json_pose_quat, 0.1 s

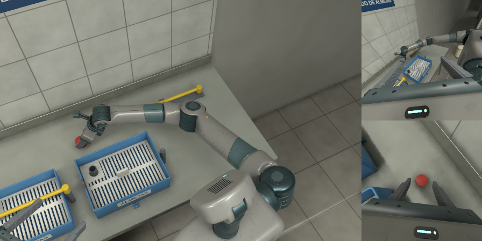R 776 133 54, 38 30 -87, 62 -79 0, 74. L 318 347 508, 40 -80 -44, -89 -46 4, 128. Base. Camera -115 301 1454, 43 -34 -84, -59 -81 2
{"right": {"position": [0.776, 0.133, 0.054], "rotation": [0.082, -0.915, -0.315, -0.238], "gripper": 0.074}, "left": {"position": [0.318, 0.347, 0.508], "rotation": [0.287, 0.731, -0.433, 0.443], "gripper": 0.128}, "base": [0.000, 0.000, 0.000]}

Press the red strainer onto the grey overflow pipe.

{"right": {"position": [0.779, 0.135, 0.047], "rotation": [0.082, -0.915, -0.315, -0.239]}, "left": {"rotation": [0.286, 0.731, -0.433, 0.444]}}
